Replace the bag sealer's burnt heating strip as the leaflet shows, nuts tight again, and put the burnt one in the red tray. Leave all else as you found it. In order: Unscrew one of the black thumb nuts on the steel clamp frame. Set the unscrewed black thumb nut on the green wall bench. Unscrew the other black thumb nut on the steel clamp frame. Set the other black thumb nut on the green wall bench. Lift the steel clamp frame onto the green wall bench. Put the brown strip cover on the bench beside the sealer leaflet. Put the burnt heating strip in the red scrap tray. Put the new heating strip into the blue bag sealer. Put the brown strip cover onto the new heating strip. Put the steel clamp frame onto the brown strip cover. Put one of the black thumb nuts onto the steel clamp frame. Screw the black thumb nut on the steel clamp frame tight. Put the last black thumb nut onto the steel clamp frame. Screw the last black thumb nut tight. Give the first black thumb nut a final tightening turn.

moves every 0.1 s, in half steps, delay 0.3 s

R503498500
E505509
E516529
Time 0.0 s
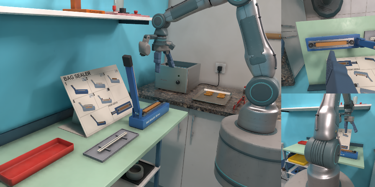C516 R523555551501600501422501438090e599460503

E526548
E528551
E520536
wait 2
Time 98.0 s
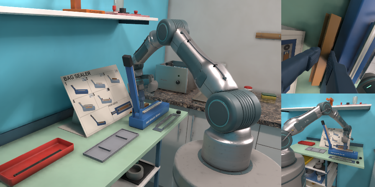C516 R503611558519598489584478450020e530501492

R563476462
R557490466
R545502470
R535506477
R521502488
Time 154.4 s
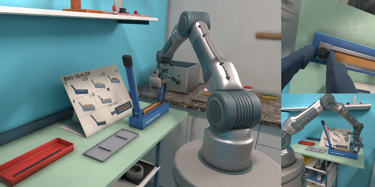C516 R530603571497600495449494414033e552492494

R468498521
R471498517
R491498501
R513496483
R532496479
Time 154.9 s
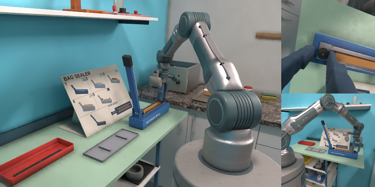C516 R529602573497600495450494414033e552493494

R534496487
R513498502
R486498515
R468498521
R469498518
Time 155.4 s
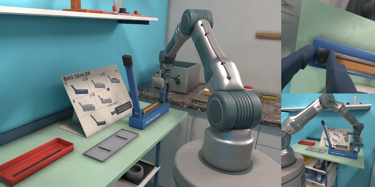C516 R533602570497600495449494414033e553491493

R491498501
R511496484
R515496482
hold
hold
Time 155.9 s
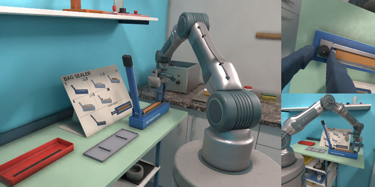C516 R529603572497600495449494414033e551494494

hold
hold
R498496504498546501497
R494496510496594505500
R494498515496612505500
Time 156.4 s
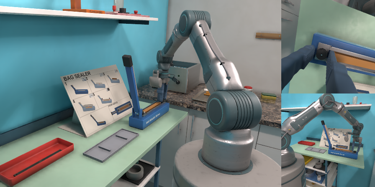C516 R530602571497600495449495414033e552492493

R497500516498612506500
R497502514499614506500
R502504513500606506497
R503502508500566504500
R506502501500524502488
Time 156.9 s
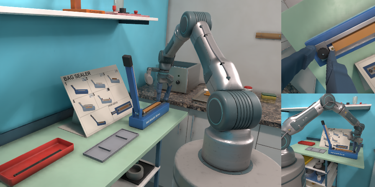C516 R529603575491600498402490482030e553493494

hold
hold
hold
R502500500500504500491
R504500501500530500500
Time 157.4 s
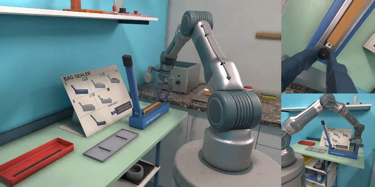C516 R529604576488599503403488522023e554492494

R505500505500558500500
R508500504500568500500
R508500503500564500500
R507500503499554498500
R507500502499544498500
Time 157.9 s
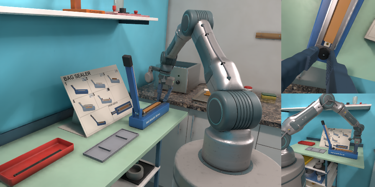C516 R529604577489599505410487542023e554491493

R506500500500532500500
R504500501500520500500
R503500500500510500500
R503500500
hold
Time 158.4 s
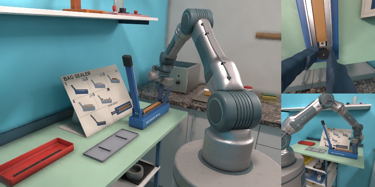C516 R531604578492599510439488578023e554490492

hold
R501498498
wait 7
R501496498500500500510
R501496498500500500505
hold
hold
R502498497500494500500
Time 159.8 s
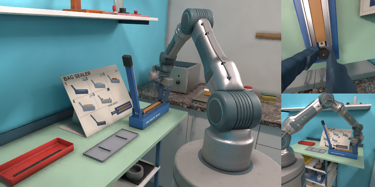C516 R531604578493599510442488580023e554490492

R498498496500470500500
R495498496500446500500
R494498495500436500500
R496496493500434500500
R499498491500436500500
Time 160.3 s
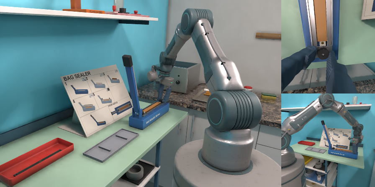C516 R530604578492599509430488571028e554490492

R498500492501442502487
R500502494501466502500
R503500495500488500500
hold
R502498498500508500500
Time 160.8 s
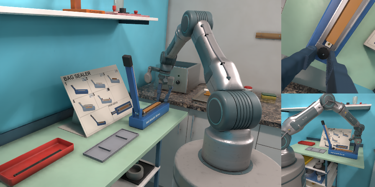C516 R529604577488599503404488526028e554492494

R504498499500532498500
R504498501500552498500
R507498502500556500500
R505498502500550500500
R504498500500536500500
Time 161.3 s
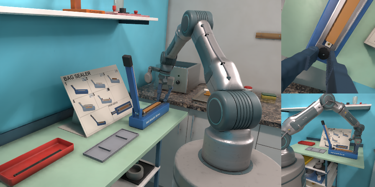C516 R529604577489599505407488535023e554492494

R503498498500524500500
hold
hold
R500498497500502500510
R500498497500502500504
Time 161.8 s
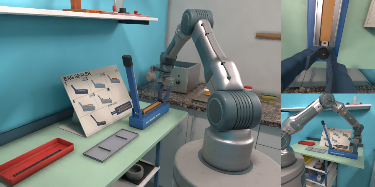C516 R530604578491599508424488564023e554490493

hold
hold
hold
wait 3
R503498497
R502496496500482500500
